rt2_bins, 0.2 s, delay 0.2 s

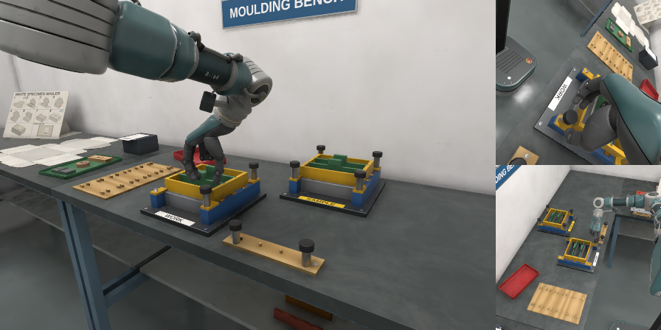R 410 -400 131, -1 -1 -100, -8 100 -1, 40, tips 14 19 124, 23 74 125, 6 74 125, -10 40 66, -21 39 60. Base. Camera -40 -820 347, 79 54 -30, 56 -83 -3

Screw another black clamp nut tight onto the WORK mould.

0 122 102 114 128 128 157 150 128 128 128 128 128 128 128 128 128 128 128 128 128 128 128 128 128 128
